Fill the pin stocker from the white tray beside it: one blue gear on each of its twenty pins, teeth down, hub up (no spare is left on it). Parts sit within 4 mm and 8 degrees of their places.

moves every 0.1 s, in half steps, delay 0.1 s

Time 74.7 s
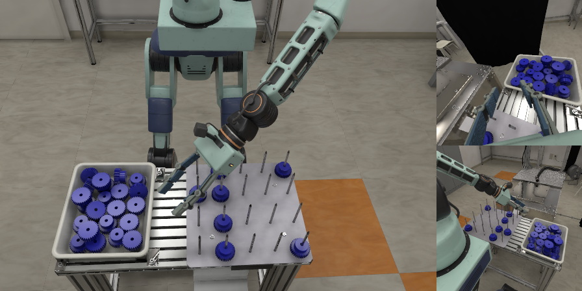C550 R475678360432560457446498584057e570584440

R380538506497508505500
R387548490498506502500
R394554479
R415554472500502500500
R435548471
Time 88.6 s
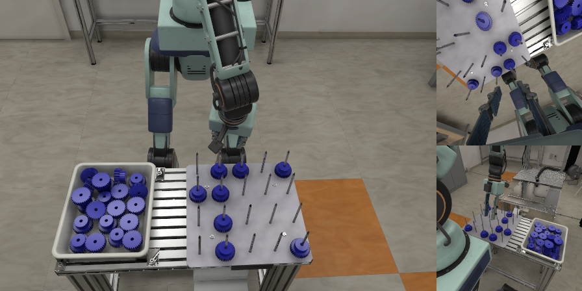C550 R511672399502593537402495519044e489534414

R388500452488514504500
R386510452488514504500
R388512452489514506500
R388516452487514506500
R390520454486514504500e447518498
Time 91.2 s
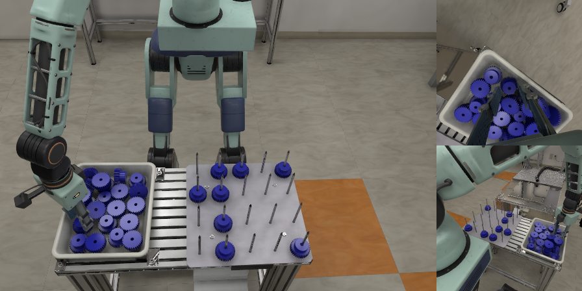C550 R421708360499600502418499557044e444569408

hold
hold
R500500500500500500480
hold
hold
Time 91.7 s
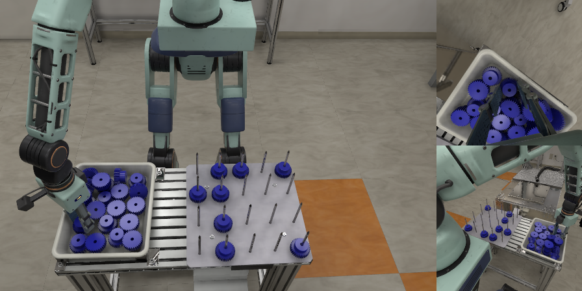C550 R421709360499600502418498557043e444569408

hold
R500500500
hold
hold
hold
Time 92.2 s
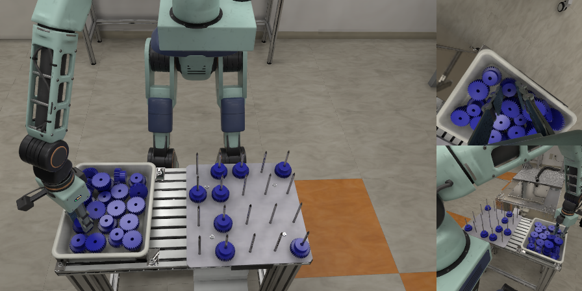C550 R421709360499600502418498557033e444569408

R495500495
R493494491
R488472488
R487448484
R507436479
R540440482498502500500
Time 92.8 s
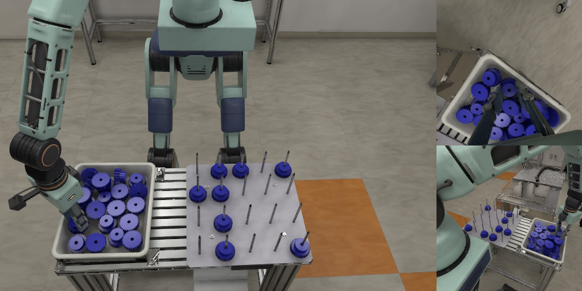C550 R419701357499600502418499557033e445564409

R575450487
R601460489502504500500
R616466491e561456491
R618468491500502500500
R616470491500502498500
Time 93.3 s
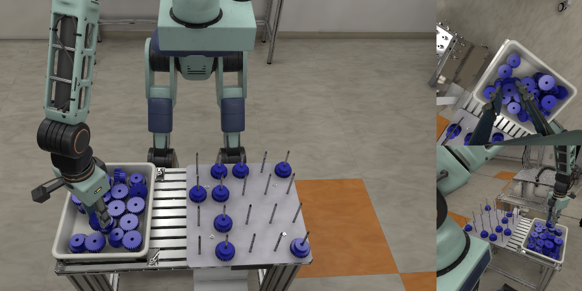C550 R443689353499600501419498559033e461551408

R620472490502504498500
R618474491
R618476491500502498500
R620478488500502498500
R620480488500502500500
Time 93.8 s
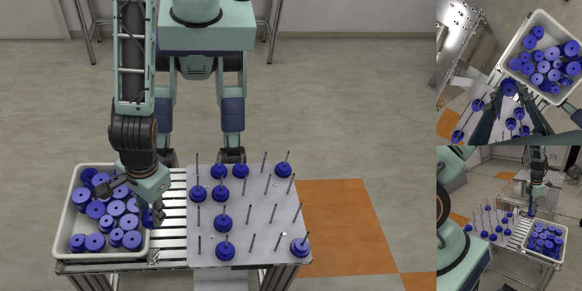C550 R476682351499600501421499561033e480544407

R618482489500504500500
R618484491
R620486490500502498500
R620488490500502498500
R620492490500504498500
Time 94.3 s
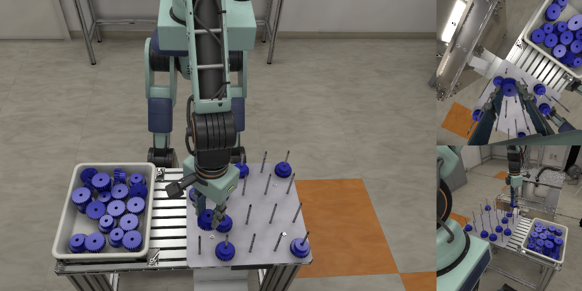C550 R509677348499600501423499563033e500543407

R622494490e561518499
R620494490500502500500e559522499
R612498492498502500500
R588512493498502498500
R558526496
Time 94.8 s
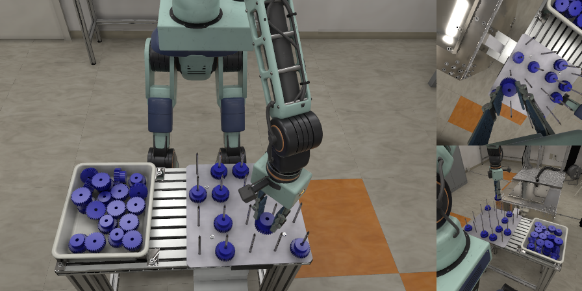C550 R540677346499600500424499565033e516550407

R528524496
R508514499
hold
hold
hold
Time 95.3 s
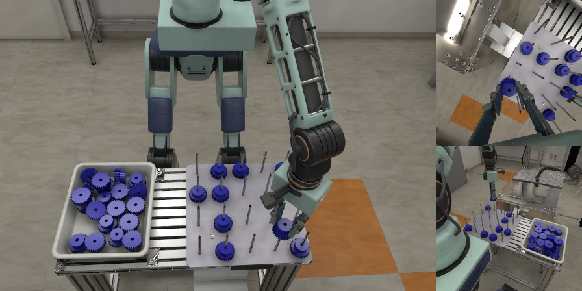C550 R546681345500600500425500566033e518553406

hold
R498510498504502499500
R498522498508502497500
R498534498
R500542500
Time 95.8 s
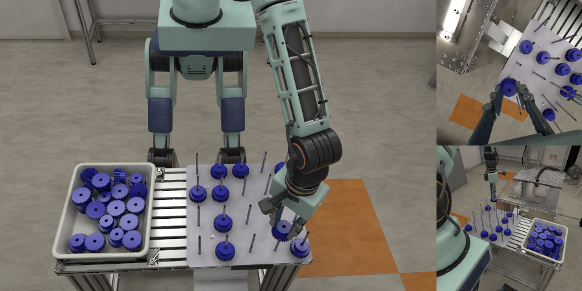C550 R545685345501600504425498566033e517558403

R500560500
R500576500
R500582500
R500574500
R500554500
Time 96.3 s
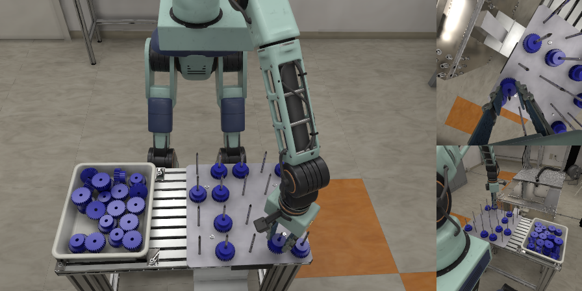C550 R546705345501600504425498566033e520572399

R500534500498500500510
R500516500
hold
hold
hold
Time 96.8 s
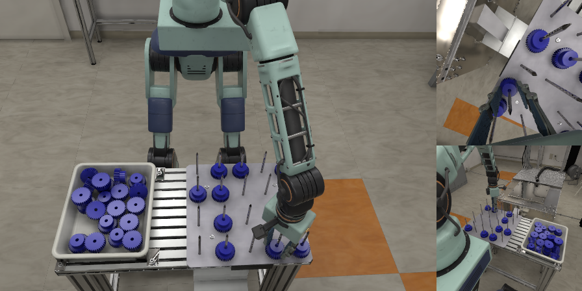C550 R546709345501600503425499566043e520575398

hold
R498472500
R496440501500500500496
R488406500500502500500
R474390502500504502500
R448392502501510504500
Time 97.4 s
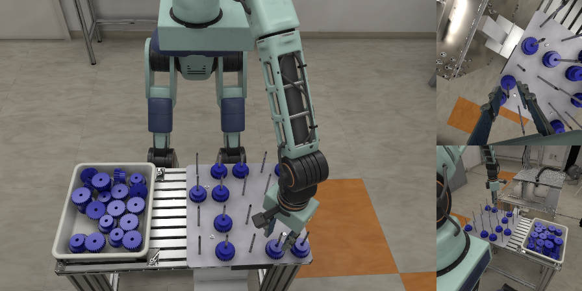C550 R543691345501600502426499567039e518560402

R422410503499514504500
R397440503497518507500e453440521
R387466502497520508500
R381490501497522508500
R377502504497522510500
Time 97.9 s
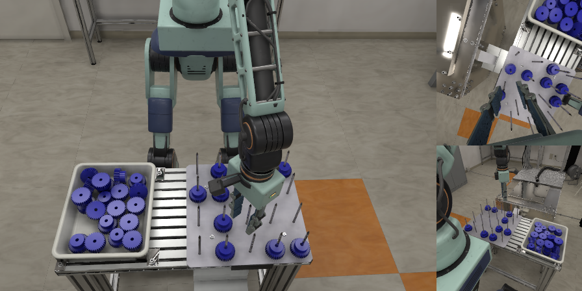C550 R515676346495600499439498579039e506544408

R377510504497522510500
R377512504497522508500
R375512502495522509500
R379512504496522511500
R379512504496522511500
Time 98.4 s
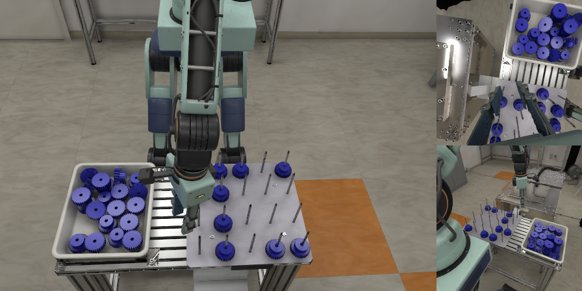C550 R481679347486599498457496590039e497544407

R377512502495522509500
R375512502495522509500
R377512502496522511500
R377514502496522511500
R381520503495522509500e452528487
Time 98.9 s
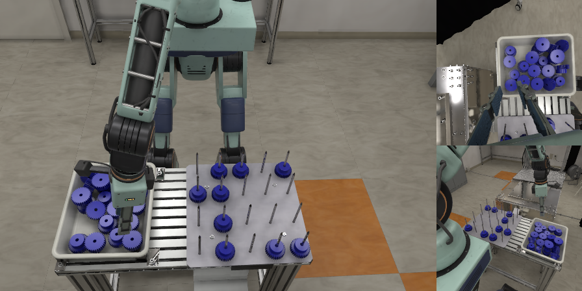C550 R448683347477597498477497597039e486549404

R387542502495518509500
R403564500497514507500
R433572498499508504500
R459568498498504502500
R480548499
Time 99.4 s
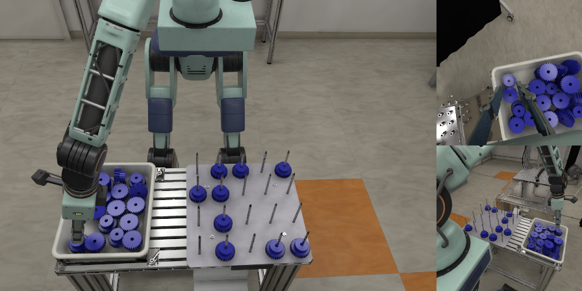C550 R425698347473596499489498599039e474564398

R494522499
hold
R502500500
hold
hold
R496516499
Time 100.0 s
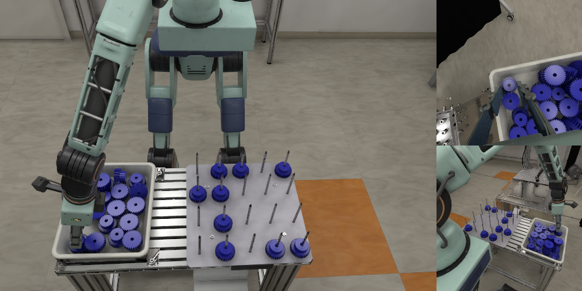C550 R424701347473596498489499599039e474567397

R490530497
R490534499
R492528499
R496516499
hold
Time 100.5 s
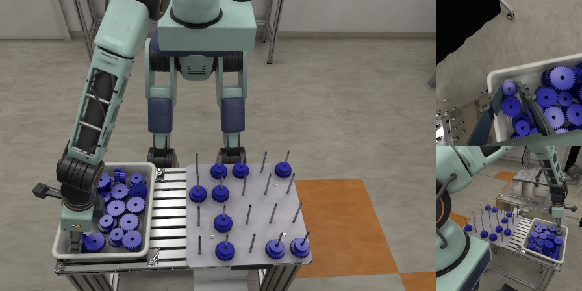C550 R422708347473596498489499599039e472572395

hold
R500500502498500500485
hold
hold
hold
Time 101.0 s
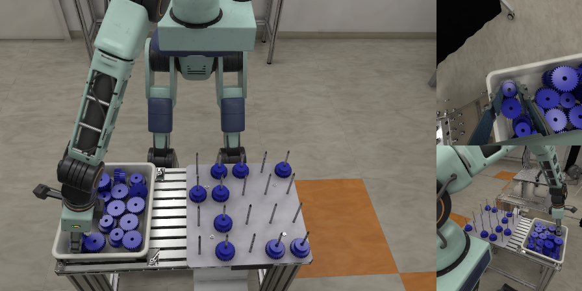C550 R422708347473596497489500599034e472573395

hold
hold
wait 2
R493498505
R486494512
R489468510
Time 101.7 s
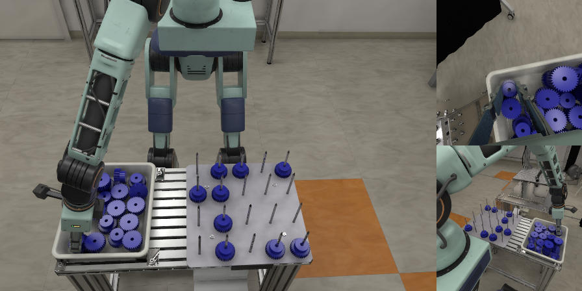C550 R421708348473596498489499599033e471572396

R498440502
R528432498502498502500
R556436498502494502500
R589446497502488500500
R613458498502486498500
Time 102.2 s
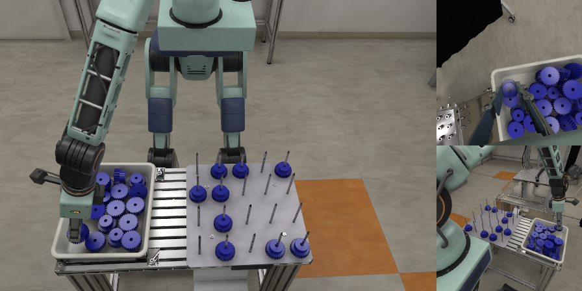C550 R428693348472596496486500599033e480557400

R625464496502486500500
R624466494502486500500
R627468496502484500500e568466520
R623472496502484498500e562470523
R627474496500484498500e564476523
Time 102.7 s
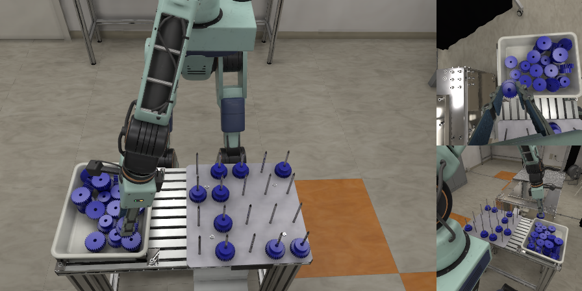C550 R462683347473596493471499596033e501546405

R629476495500484498500
R627478496502484500500
R627482496502484500500
R630484493500484498500
R626488494500484498500
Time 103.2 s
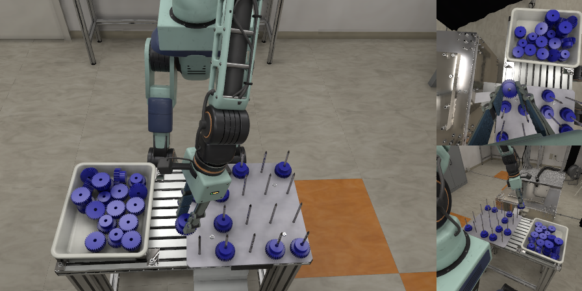C550 R497677346475596489457499590033e518543412

R627492496500484498500
R620496494500486500500
R592510497500488500500
R563526499500492498500
R532526497500496498500
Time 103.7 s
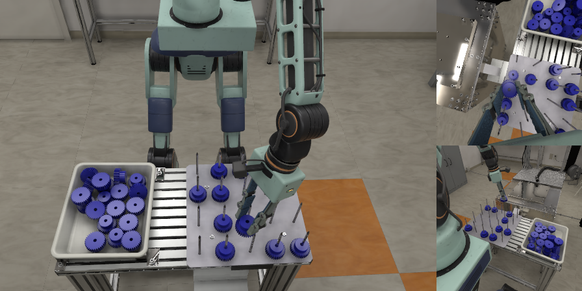C550 R527677345477596486445499584033e531548415

R510514499
R500504500
hold
hold
R500512502498500502500
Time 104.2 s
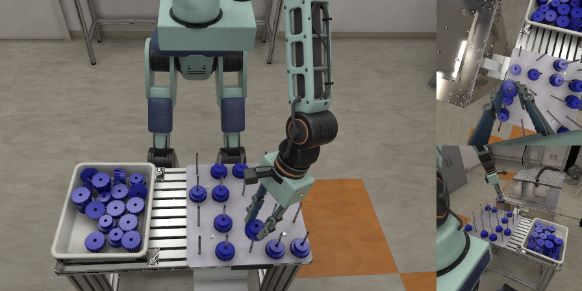C550 R530680344478596486445499583033e532549415

R500524502497500505500
R500534502
R500540498
R500560498
R500576500
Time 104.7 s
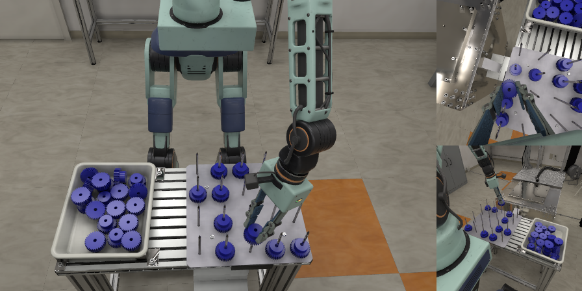C550 R530689344476596485445499583033e536557412

R500580500
R500572500
R500552500
R500530500500500500510
R500514500
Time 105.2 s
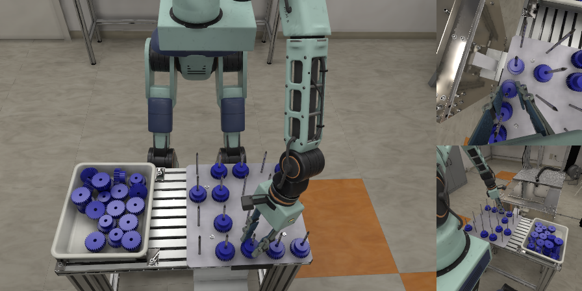C550 R530707345475596485445499583033e538570408

hold
R500500502
hold
hold
hold
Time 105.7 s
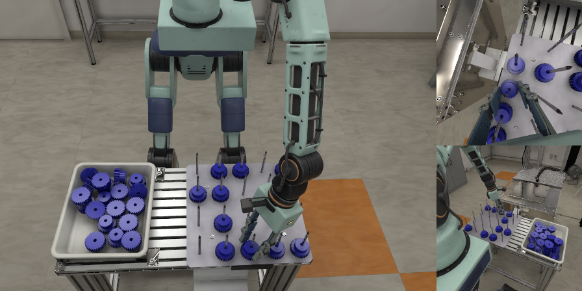C550 R530708345475596485445499583043e538571408

R500472500497502505500
R500440500494504511514e522466527
R501410504492506517500
R490396512491510524500
R468400527490510526500
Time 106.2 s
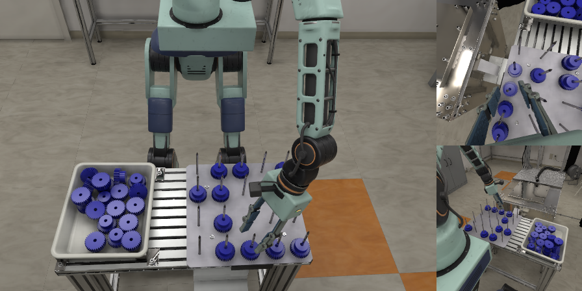C550 R530693345466592481448498585056e543564414

R442418545490510526500
R420442558489510524500
R409464566491510520500
R403480569493508519500
R399486571493508519500
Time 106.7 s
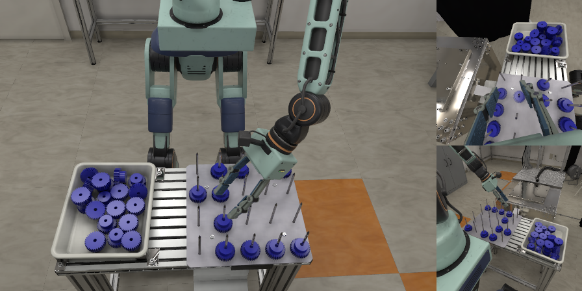C550 R508676361445580476456497590057e554551434

R401494571493508519500
R403500569492508517500
R401506569492508517500
R403510569495508519500
R403518569495506519500
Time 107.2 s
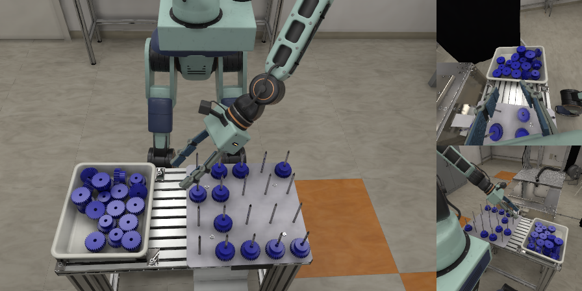C550 R483675378433570475462498593057e562557442

R402526563492506517500
R400534551492506515500
R394542538494506513500
R396550519497504508500
R400556505499502504500
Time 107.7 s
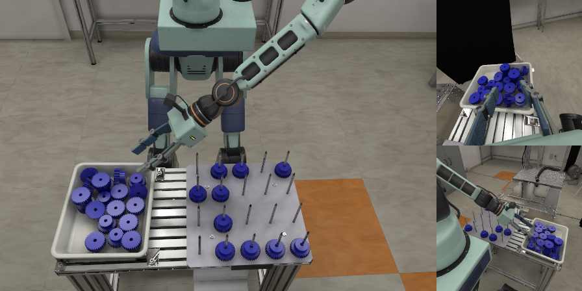C550 R452686392422558474468499595057e570591439

R416556492498502502500
R433548486
R464530487
R487512494
R498504498
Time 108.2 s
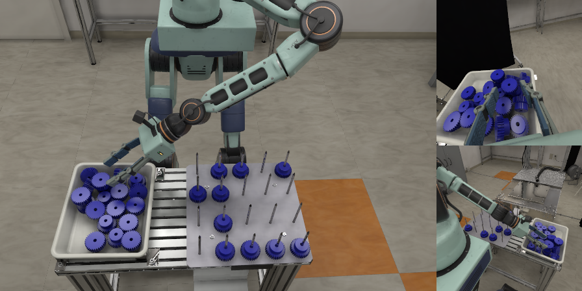C550 R437696390421556475469499595057e563608429

hold
hold
hold
R487508496
R475518492e484528486
R472520490e482532486
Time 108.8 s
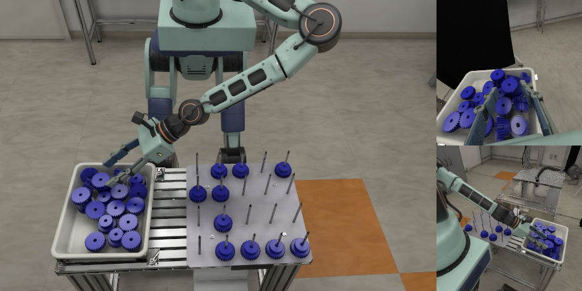C550 R435697389421557475469499595057e561611427

R479516493
R489510496
hold
hold
R500498500500500500482
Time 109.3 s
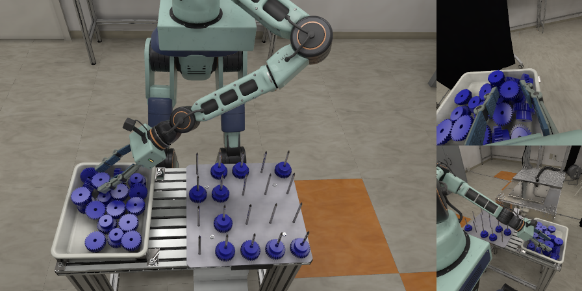C550 R431700388422557475469499595057e559614426

hold
hold
hold
hold
hold
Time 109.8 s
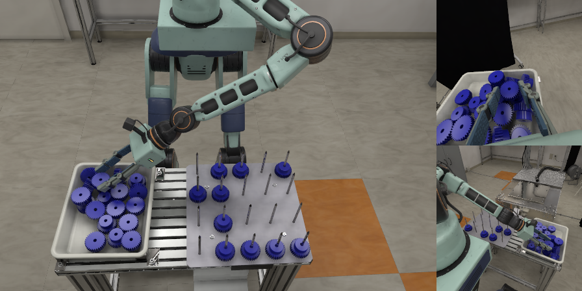C550 R431700388422557475469499595049e559614426

hold
hold
R500470500511492494500
R500440498522484487500
R502422498532480481500
R507414495538478482500e442322450
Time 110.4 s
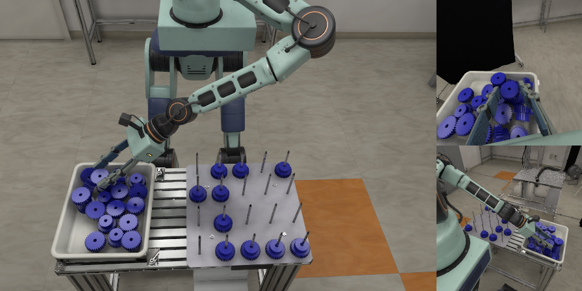C550 R432692388428564476461490592048e554594417

R513424492541478488500e427318468
R517442489539482492500e404318482
R524458484540482496500e370320493
R533468475542476498500e334334500
R543478465544472496500e333378504
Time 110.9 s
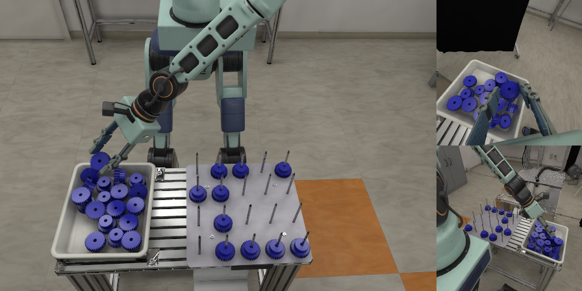C550 R436677386437577489444466576048e534555413

R553496462543472492500
R561516463542470484500
R567536462541468476500
R573548457542470468500
R573556457543472459500
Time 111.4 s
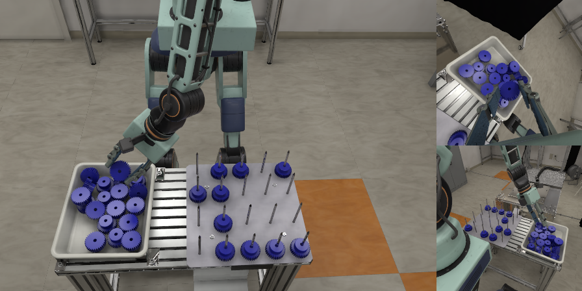C550 R453679375449586507420450534048e495541408

R573558457546474453500
R572560455547476451500
R573560457546478453500
R567556462540480458500
R560552467535482466500
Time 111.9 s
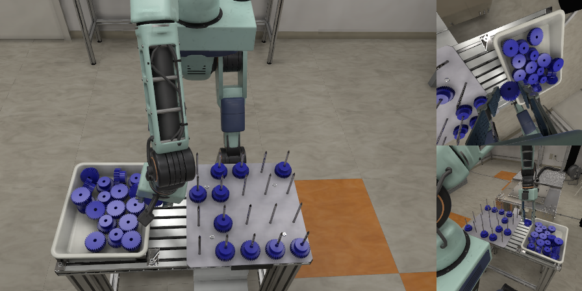C550 R471692364479591536403478500048e477563398

R551556474529484476500
R538562482520488485500
R521546493509494493500
R510526501
R502510502
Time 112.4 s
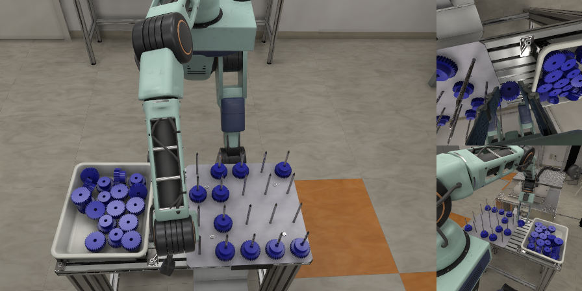C550 R482706358492583555401500485048e480597391

hold
hold
hold
R500512500
R500520500
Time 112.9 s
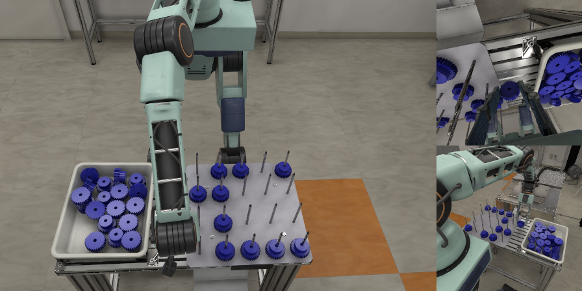C550 R482707358492583555401500485048e480598391

R500518502
R502510500500500500512
hold
hold
hold
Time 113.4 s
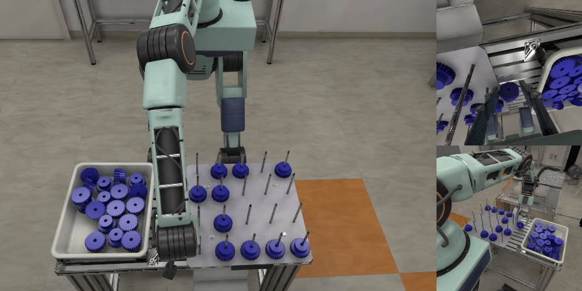C550 R482710358492583555401500485061e481601391

hold
hold
hold
hold
hold
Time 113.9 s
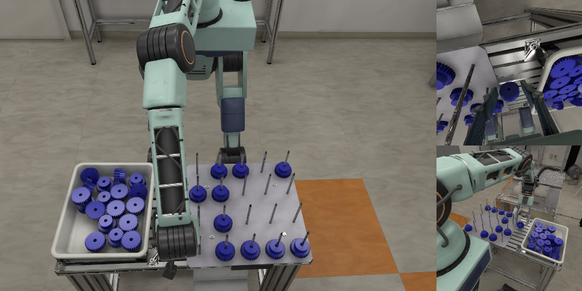C550 R482710358492583555401500485061e481601391

hold
hold
hold
hold
R498500502488498498500
R497498507475498498500
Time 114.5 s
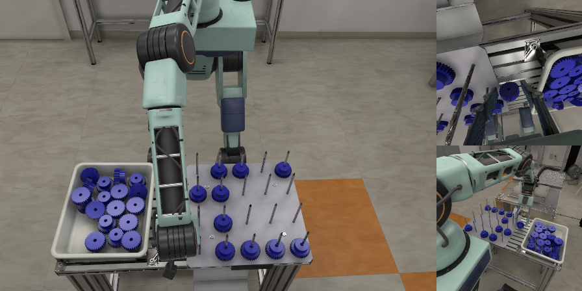C550 R482710358492584554401500485061e480597391

R497494510463500495500e448380516
R500496512456502492500e449378526
R498494514450502491500e463380534
R498496516448500491500e481394535
R501498518448500491500e503410532
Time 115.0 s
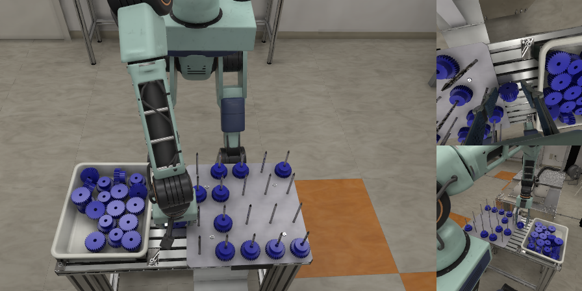C550 R481709361497599517401499485061e470565398

R503500518448500491500
R505502519448500491500
R507502517450500489500e604484493
R502500512450500491500e587518485
R496502511447500494500
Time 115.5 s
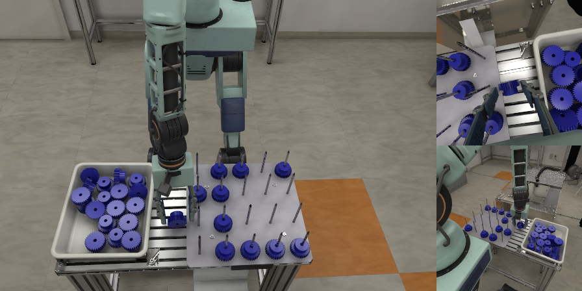C550 R482709367506595469401501485061e489557399

R497504510445500494500
R497506510444500492500
R497506510447500494500
R499506510455500495500
R501506506467500495500
